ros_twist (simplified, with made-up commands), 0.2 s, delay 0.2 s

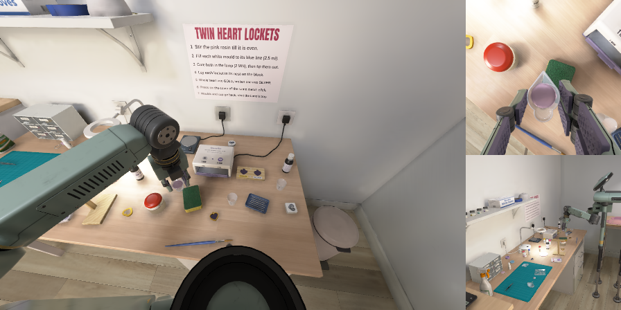R 517 208 152, 12 12 -99, 64 -76 -1, 41. Base. Head 4 45. Camera 237 6 576, 70 5 -71, 7 -100 0

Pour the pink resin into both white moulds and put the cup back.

twist: {linear: {x: 0.209, y: -0.094, z: -0.022}, angular: {x: 0.04, y: 0.00, z: 0.69}}
gripper: {position: 0.039}
cmd_vel: {linear: {x: 0.000, y: 0.000}, angular: {z: 0.00}}
head: {pan: 0.00, tilt: 0.00}
